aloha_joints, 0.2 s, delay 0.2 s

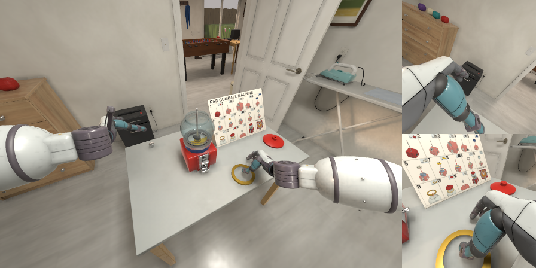R joints 106 67 -113 122 9 -48 135, 667 -249 773, 27 46 -85, 87 -49 1, 46, tips 22 14 150, 21 106 154, 8 54 93. L joints 116 73 -103 132 14 -74 162, 721 328 999, 74 -35 -57, -42 -91 0, 119, tips 22 14 152, 30 -130 153, 5 -131 154. Torso joints 418. Base. Head 0 41. Camera 227 0 1378, 75 0 -66, 0 -100 0
[2.027, 1.277, -1.805, 2.297, 0.244, -1.283, 2.820, 1.00, 0.022, 0.014, 0.152, 0.030, -0.130, 0.153, 0.005, -0.131, 0.154, 1.844, 1.170, -1.972, 2.128, 0.158, -0.841, 2.359, 0.38, 0.022, 0.014, 0.150, 0.021, 0.106, 0.154, 0.008, 0.054, 0.093, 0.418, 0.000, 0.000, 0.000, 0.002, 0.722]

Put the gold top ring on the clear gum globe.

[2.027, 1.278, -1.804, 2.296, 0.244, -1.281, 2.820, 1.00, 0.022, 0.014, 0.152, 0.030, -0.130, 0.153, 0.005, -0.131, 0.155, 1.853, 1.156, -1.976, 2.122, 0.189, -0.860, 2.333, 0.21, 0.024, 0.028, 0.133, 0.025, 0.088, 0.135, 0.008, 0.054, 0.093, 0.418, 0.000, 0.000, 0.000, 0.003, 0.722]
